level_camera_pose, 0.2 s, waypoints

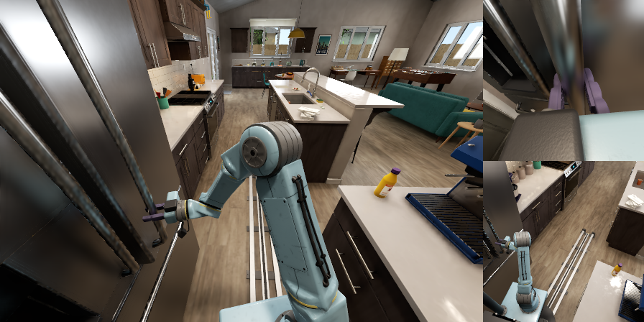R -293 432 312, -97 0 -24, -24 0 97, 26. Base. Head -10 35. Camera 632, 0 57 82, 100 0 0
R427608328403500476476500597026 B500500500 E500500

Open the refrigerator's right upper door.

R438608333403500475475499597000
